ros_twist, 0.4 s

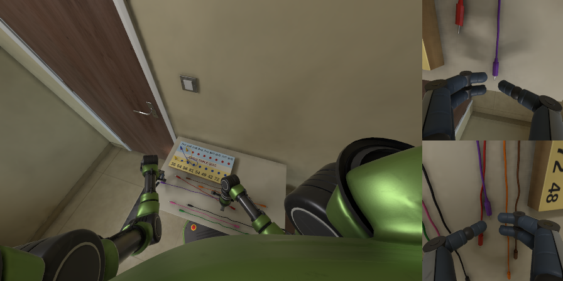R 241 -133 41, 12 -7 -99, 86 -49 14, 17, tips 0 -18 130, 12 16 131, -12 17 131. L 447 261 39, 12 -7 -99, -86 50 -14, 17, tips 0 17 129, 12 -17 131, -12 -17 131. Base. Camera 100 -15 984, 52 -12 -84, -22 -98 0

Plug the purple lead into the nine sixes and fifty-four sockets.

right_twist: {linear: {x: 0.023, y: 0.027, z: -0.044}, angular: {x: 0.12, y: 0.22, z: 0.11}}
right_gripper: {position: 0.017}
right_thumb: {thumb_x: 0.000, thumb_y: 0.000, thumb_z: 0.000}
right_index: {index_x: 0.000, index_y: 0.000, index_z: 0.000}
right_middle: {middle_x: 0.000, middle_y: 0.000, middle_z: 0.000}
left_twist: {linear: {x: -0.014, y: -0.026, z: -0.044}, angular: {x: 0.12, y: 0.22, z: 0.07}}
left_gripper: {position: 0.017}
left_thumb: {thumb_x: 0.000, thumb_y: 0.000, thumb_z: 0.000}
left_index: {index_x: 0.000, index_y: 0.000, index_z: 0.000}
left_middle: {middle_x: 0.000, middle_y: 0.000, middle_z: 0.000}
cmd_vel: {linear: {x: 0.000, y: 0.000}, angular: {z: 0.000}}
